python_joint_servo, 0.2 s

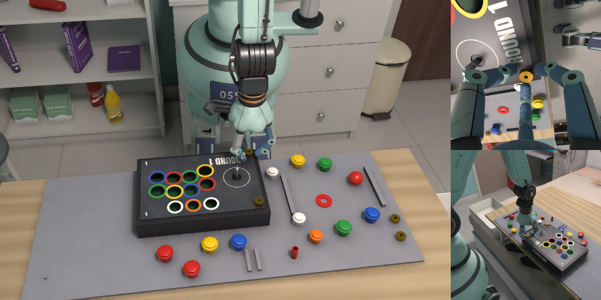R joints -2 23 135 -2 14 -137, 325 9 858, 1 0 -100, -78 63 -1, 29, tips 0 -23 147, 20 11 147, -19 11 147. Torso joints 283. Base. Camera 1059 -87 1583, -71 4 -70, 5 100 1
arm.servo_j([-0.029, 0.398, 2.358, -0.036, 0.247, -2.397])
arm.gripper.move(0.029)
arm.move_thumb(0.000, -0.023, 0.147)
arm.move_index(0.020, 0.011, 0.147)
arm.move_middle(-0.019, 0.011, 0.147)
torso.move(0.283)
base.move(0.000, 0.000, 0.000)

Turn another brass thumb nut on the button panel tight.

arm.servo_j([-0.026, 0.397, 2.359, -0.015, 0.245, -2.875])
arm.gripper.move(0.030)
arm.move_thumb(0.000, -0.024, 0.147)
arm.move_index(0.019, 0.011, 0.147)
arm.move_middle(-0.020, 0.011, 0.147)
